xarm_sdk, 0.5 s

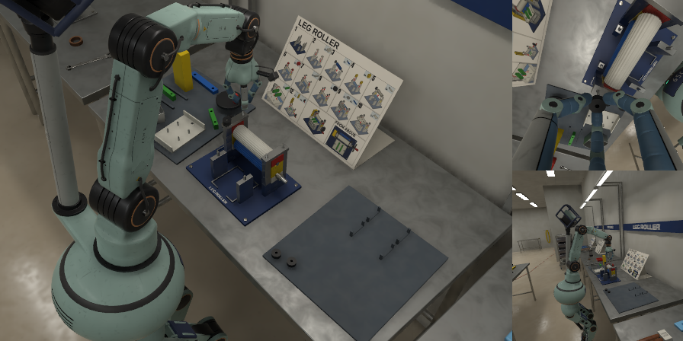R 412 109 1075, 1 0 -100, -100 7 -1, 20, tips 0 -18 146, 16 8 146, -17 8 146. Base. Camera -294 -781 2076, 43 50 -75, 76 -65 0
arm.set_servo_cartesian([411.6, 109.5, 1075.0, -179.5, -0.2, -94.2])
arm.set_gripper_position(121)
arm.move_thumb(0.0, -17.8, 146.1)
arm.move_index(15.8, 8.5, 146.1)
arm.move_middle(-16.6, 8.5, 145.9)
base.move(0.0, 0.0, 0.0)

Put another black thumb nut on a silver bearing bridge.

arm.set_servo_cartesian([411.2, 110.0, 1070.0, -179.3, 0.1, -93.3])
arm.set_gripper_position(30)
arm.move_thumb(0.0, -9.1, 142.8)
arm.move_index(7.6, 2.0, 141.9)
arm.move_middle(-8.1, 2.1, 141.8)
